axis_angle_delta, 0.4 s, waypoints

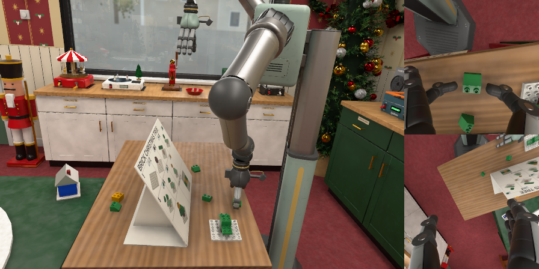R 409 -37 526, 0 0 -100, 0 100 0, 126, tips 0 -75 145, 23 74 147, 0 74 147, -23 74 147. L 113 267 12, 0 -1 -100, -7 100 -1, 47, tips 0 34 128, 23 -99 132, 0 -32 130, -23 -98 133. Base. Camera 64 1168 621, 20 -91 -36, -97 -24 6

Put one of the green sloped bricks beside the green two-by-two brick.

right position: 0.0 0.0 0.0; rotation: 0.70 -0.70 -0.10 0.1
left position: 0.0 0.0 -0.7; rotation: 0.83 0.49 -0.27 0.5; thumb: 0.0 0.1 0.0; index: 0.0 -0.4 -0.4; middle: 0.0 0.0 0.0; ring: 0.0 -0.4 -0.4
base: 0.0 0.0 0.0
